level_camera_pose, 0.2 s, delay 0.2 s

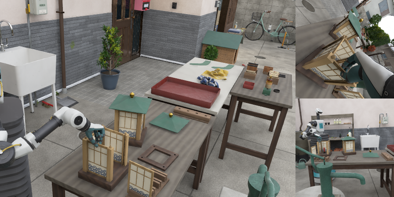R -189 783 1167, 32 94 -9, 40 -5 92, 0, tips 15 38 124, 23 53 124, 6 53 125, -10 38 59, -21 39 54. Base. Camera 1758, 3 40 91, 100 -8 0
R453696542532594491540495592000t500500500i500500500m500500500r500500500l500500500 B500500500

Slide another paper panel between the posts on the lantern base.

R453696542532594491540495592009t500494500i500506500m500506500l501501500
